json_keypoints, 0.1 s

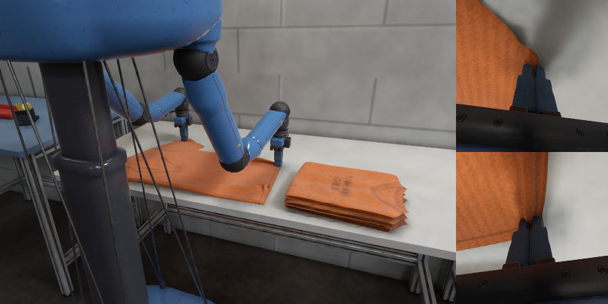R 524 -331 15, 0 0 -100, 100 1 0, 5. L 658 185 14, 0 0 -100, 100 1 0, 4. Base. Camera -680 -615 599, 85 36 -40, 38 -93 -3
{"right": {"points": [523.5, -330.3, 134.7, 511.4, -330.6, 14.7, 536.7, -330.4, 14.8]}, "left": {"points": [658.4, 185.2, 134.5, 670.6, 185.4, 14.5, 646.3, 185.3, 14.5]}, "base": [0.0, 0.0, 0.000]}

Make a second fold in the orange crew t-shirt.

{"right": {"points": [521.5, -330.1, 131.3, 508.2, -330.2, 11.3, 534.7, -330.0, 11.3]}, "left": {"points": [658.5, 184.6, 131.1, 671.2, 185.0, 11.1, 645.2, 184.8, 11.1]}, "base": [-0.1, 0.0, 0.000]}
